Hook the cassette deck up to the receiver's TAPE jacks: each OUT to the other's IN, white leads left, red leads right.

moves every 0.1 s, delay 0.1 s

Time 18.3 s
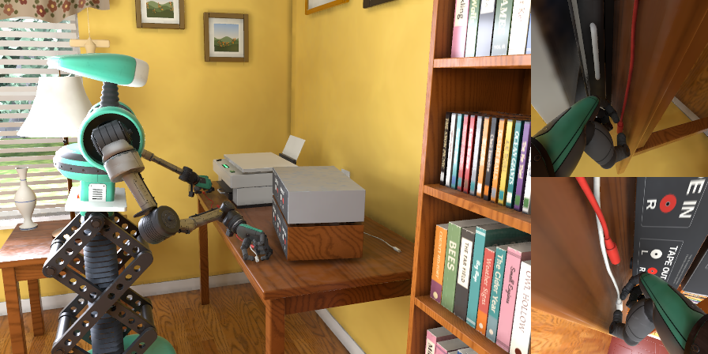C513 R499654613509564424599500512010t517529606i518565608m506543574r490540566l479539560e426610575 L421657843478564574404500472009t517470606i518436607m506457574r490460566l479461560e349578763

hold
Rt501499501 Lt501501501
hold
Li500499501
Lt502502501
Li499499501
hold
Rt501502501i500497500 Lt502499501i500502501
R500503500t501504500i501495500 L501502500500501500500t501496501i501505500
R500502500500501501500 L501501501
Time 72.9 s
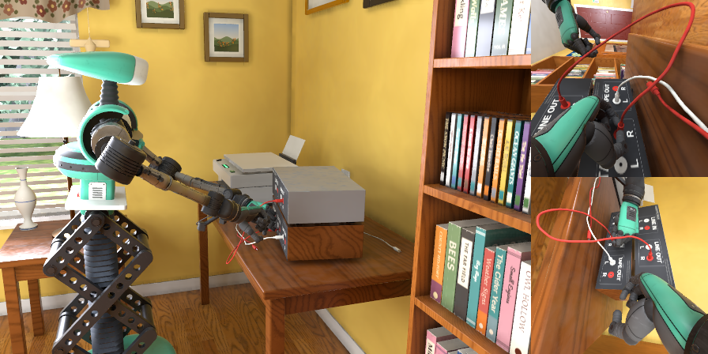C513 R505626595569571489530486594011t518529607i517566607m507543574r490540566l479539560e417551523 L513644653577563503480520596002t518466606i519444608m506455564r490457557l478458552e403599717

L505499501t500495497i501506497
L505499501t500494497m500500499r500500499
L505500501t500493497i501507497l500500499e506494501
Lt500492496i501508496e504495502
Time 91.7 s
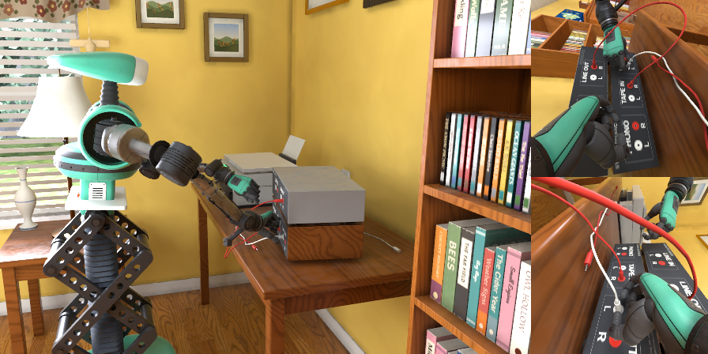C513 R517640633575562522489479597015t518526606i517568607m507543574r490540566l479539560e448559547 L495627689565571526451514586010t518471606i517434608m507457574r490459565l479461559e381598742

hold
hold
R500500500
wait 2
Rt499500502i499501503
Rt500494509i498509511
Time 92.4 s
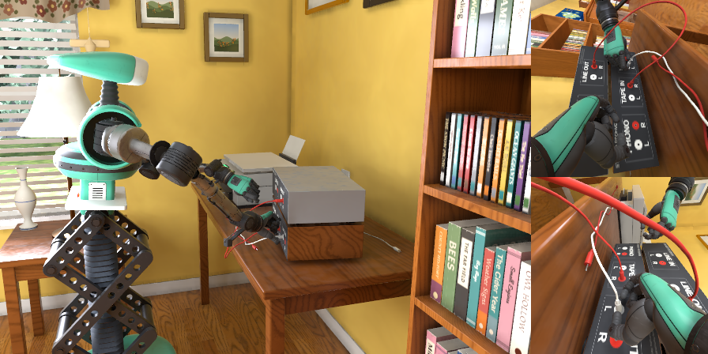C513 R518640633575562522489479597015t518526606i517568608m507543574r490540566l479539560e448559547 L495627689565571526451514586010t518471606i517434608m507457574r490459565l479461559e381598742

Rt500481517i497523517
Rt500470515i499530512
Rt501469507i501523504
Rt499482500i501513499
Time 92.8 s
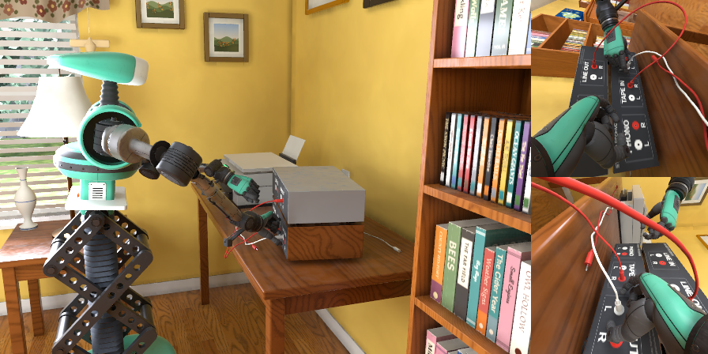C513 R518640633575562522489479597054t517501624i515596625m507543574r490540566l479539560e448559547 L495627689565571526451514586010t518471606i517434608m507457574r490459565l479461559e381598742

Rt497491498i500506499
Rt497497499
Ri500501500
Rt500509502i500491502
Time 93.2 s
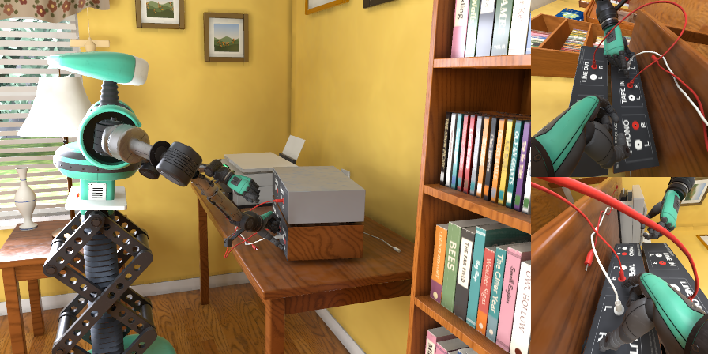C513 R518640633575562522489479597072t515488623i515606624m507543574r490540566l479539560e448559547 L495627689565571526451514586010t518471606i517434608m507457574r490459565l479461559e381598742

R498499501t500515502i500485502
R497498501t500515501i500485501
R495498501t500511500i500489500
R495498501t500510500i500490500
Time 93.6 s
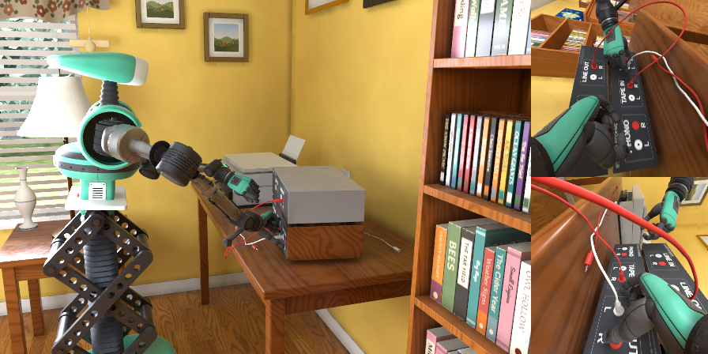C513 R517639633575562522489479597047t515504625i515588626m507543574r490540566l479539560e447559547 L495627689565571526451514586010t518471606i517434608m507457574r490459565l479461559e381598742

R496498501t500512500i500489500
R497498501t500511500i500489500
Rt500510500i500488500
Rt500509500i500489500
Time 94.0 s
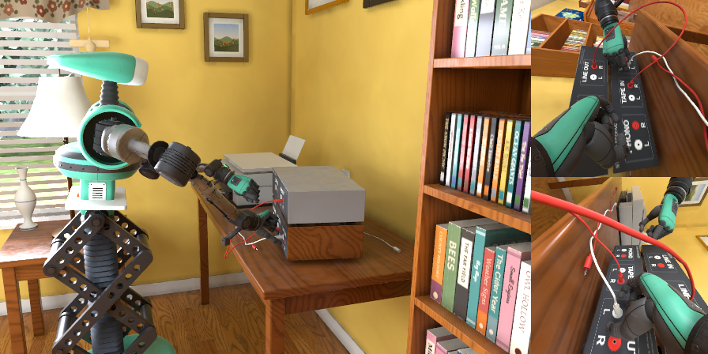C513 R515639634575562522489479597029t515516625i515576626m507543574r490540566l479539560e447558546 L495627689565571526451514586010t518471606i517434608m507457574r490459565l479461559e381598742

Rt500509500i500494500
Rt500501499i500496499
Rt501506498i501490498m500500499r500500499l500500498
Rt500501500i500499500m500500501r499500500l501500500
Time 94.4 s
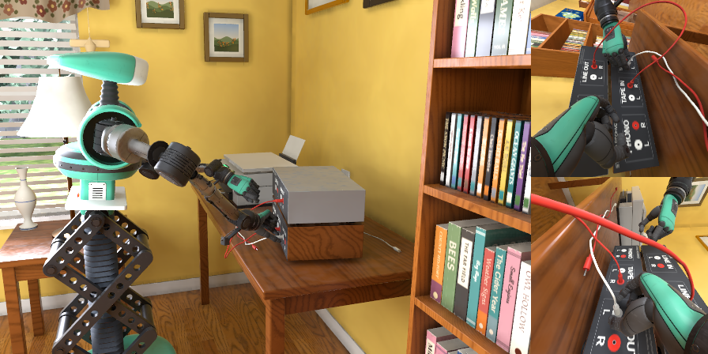C513 R515639634575562522489479597015t515524624i516565625m507543574r490540566l479539559e447558546 L495627689565571526451514586010t518471606i517434608m507457574r490459565l479461559e381598742

Rt500506499i500496499m499500500l500500499
Rt499499501i499504501m500500501r500500501l500500501
Rt500501500i500499500
Ri500503501
Ri500502500
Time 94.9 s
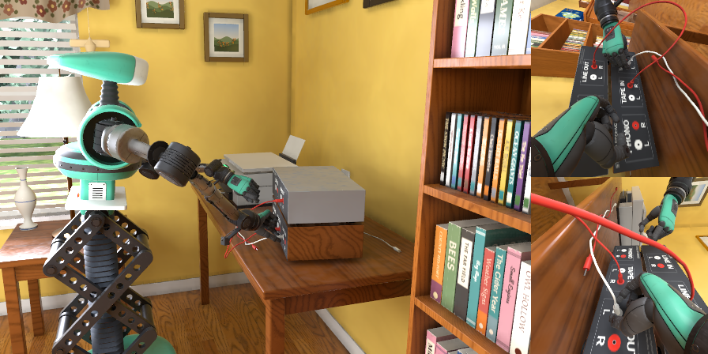C513 R515639634575562522489479597012t515527624i515566625m507543574r490540566l479539560e447558546 L495627689565571526451514586010t518471606i517434608m507457574r490459565l479461559e381598742

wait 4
Rt500502500i500497500
R499499500t500504500i500496500
Ri500496500
Rt500503500i500496500
Rt500503500i500496500
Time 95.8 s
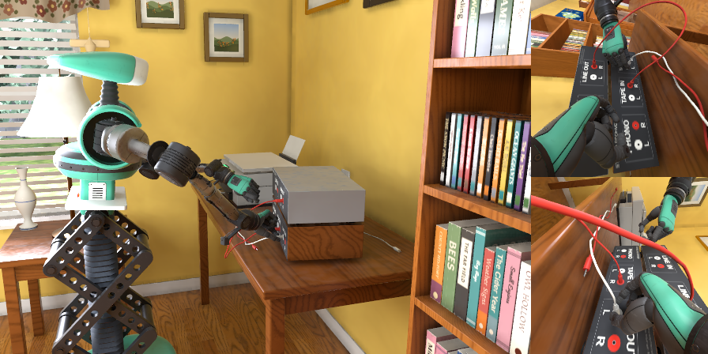C513 R515639634575562522489479597007t515531624i516562625m507543574r490540566l479539560e447558546 L495627689565571526451514586010t518471606i517434608m507457574r490459565l479461559e381598742

Rt500501500i501495500
Rt500498500i501495500
Ri501495500
Ri500495500
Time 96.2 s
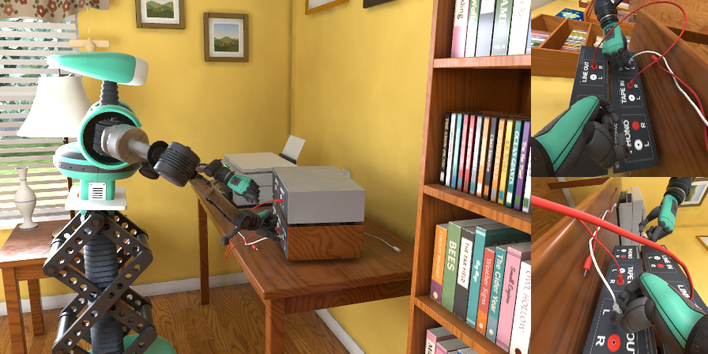C513 R515639634575562522489479597005t515530624i516556626m507543574r490540566l479539560e447558546 L495627689565571526451514586010t518471606i517434608m507457574r490459565l479461559e381598742

Rt500508498i501492497m500500499r500500499
Rt502524492i504478489m500500497r500500497l500500498
Rt504537483i507466478l501500497
Rt505539480i508464475m500500497r500500497
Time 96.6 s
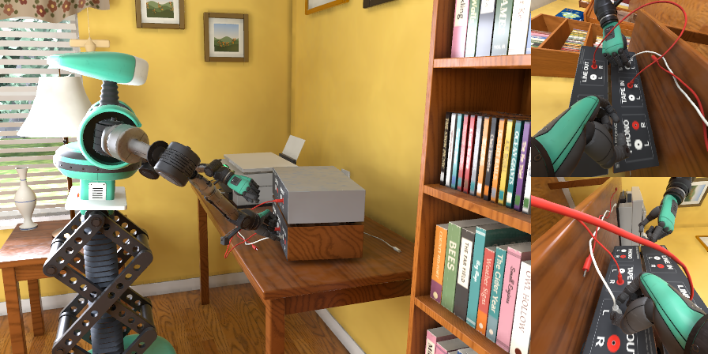C513 R515639634575562522489479597001t515533624i516553625m507543572r490540564l478539559e447558546 L495627689565571526451514586010t518471606i517434608m507457574r490459565l479461559e381598742

Rt505539480i508463476m500500497r500500497l501501497
Rt506539480m500500497r500500497
Ri508463475m500500497r500500497l500500498
Rt506538480m500500497r500500497l500500498
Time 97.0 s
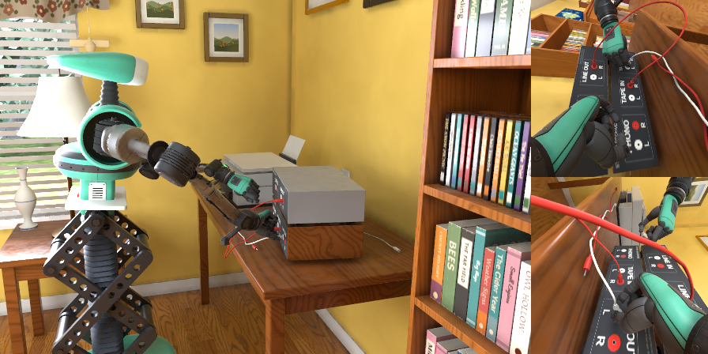C513 R515639634575562522489479597000t515534623i517554625m507544569r490540561l479540555e447558546 L495627689565571526451514586010t518471606i517434608m507457574r490459565l479461559e381598742

hold
Rm500500497r500501498l500501498
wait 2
Rm500501498r500501498l500501499
hold
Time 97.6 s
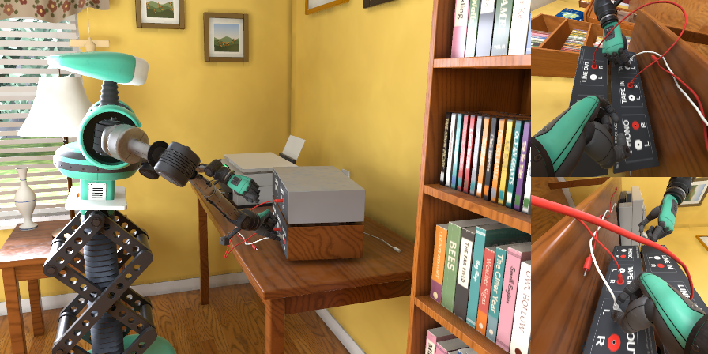C513 R515639634575562522489479597000t515534623i517554625m507545563r490542556l478541552e447558546 L495627689565571526451514586010t518471606i517434608m507457574r490459565l479461559e381598742

R501500500
R503500499r499502499l500501499
R505500499
R507500499
R509500499
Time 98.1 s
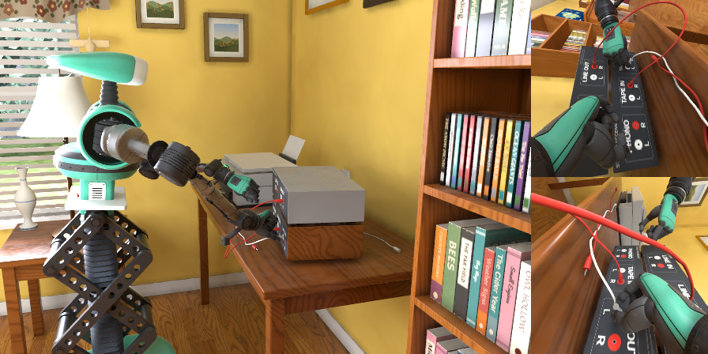C513 R515639633575563522489479597000t515535623i517554625m507545563r490543556l478542551e447558546 L494627689566571526451514586010t518471606i517434608m507457574r490459565l479461559e381598742

R510501499
R511501499
R513501499
hold
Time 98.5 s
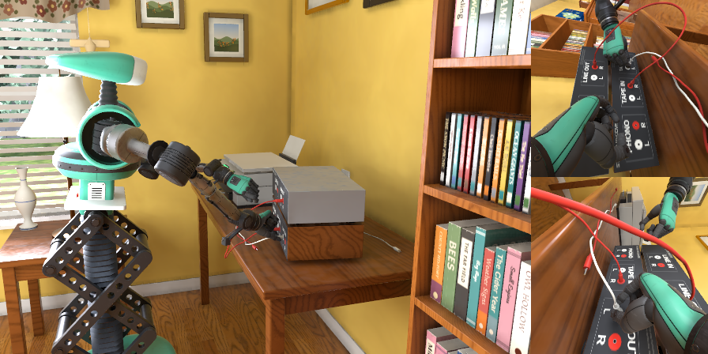C513 R516639633574563522489479597000t516535623i517554625m507545563r490543556l478542551e447559547 L494627689566571526451514586010t518471606i517434608m507457574r490459565l479461559e381598742

R511499499
R506497500500501499500
R500492500i507467478
R496492501t500528484
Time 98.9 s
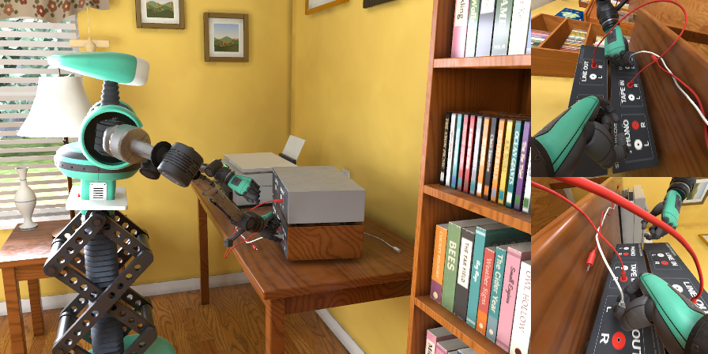C513 R518641633574563521489480597000t521545620i518549623m507545563r490543556l478542551e448559548 L495627689565571526450514586010t518471606i517434608m507457574r490459565l479461559e381598742

R494491501i507466477
R494492501t500529483i508465475
Rt500530483i508464475
hold
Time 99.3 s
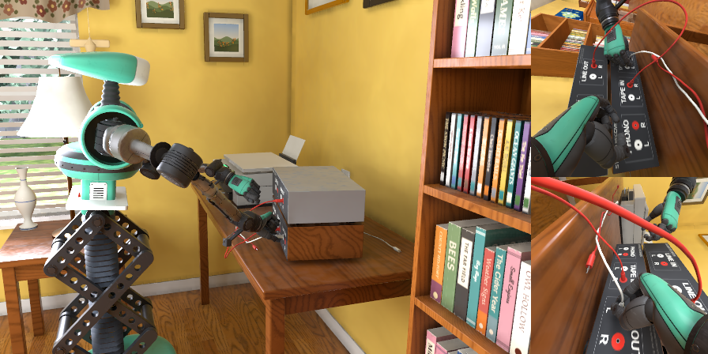C513 R517641633575563521490479597000t522545621i517550624m507545563r490543556l478542551e447559547 L495628689565571526451514586010t518471606i517434608m507457574r490459565l479461559e381598742

hold
R498496501t499521489i506472484
R500499500t499506497i501491496
R500500500t500499500i500501500
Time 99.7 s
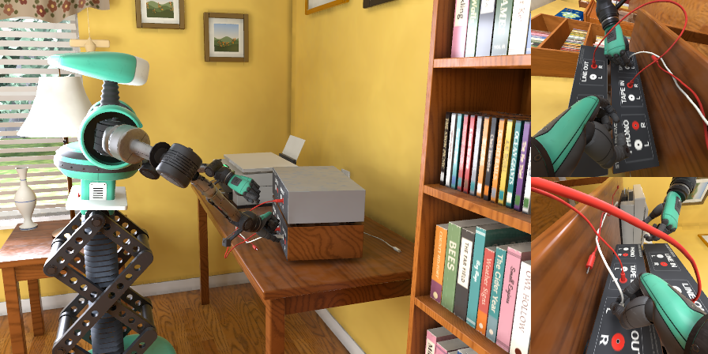C513 R517641634575563522490479597000t523544621i517551625m507545563r490543556l478542551e447560547 L495627689565571526451514586010t518471606i517434608m507457574r490459565l479461559e381598742

Rt499499500i500501500
R499498500t499498500i500501500
R498496500t498495500i499505499m500500502r500499501l500499501
R497495500t496489502i499509500m500498503r500499502
